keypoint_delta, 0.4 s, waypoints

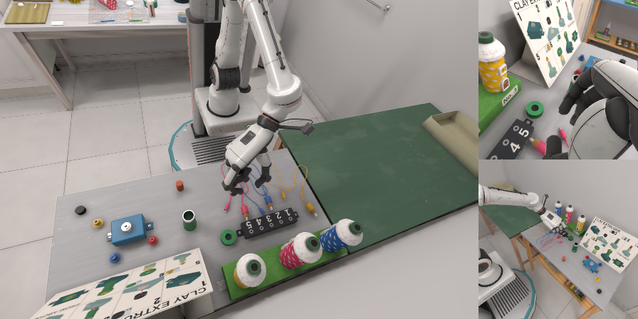R 105 568 291, 19 91 -38, -90 0 -45, 23, tips 24 36 155, 24 98 156, 9 62 106, -14 57 94, -30 56 84. Base. Camera 698, 11 81 57, 99 -13 0

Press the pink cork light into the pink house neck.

R500583501495501498503501502t500500501i500499500m500500500r500500500l500500500 B500500500
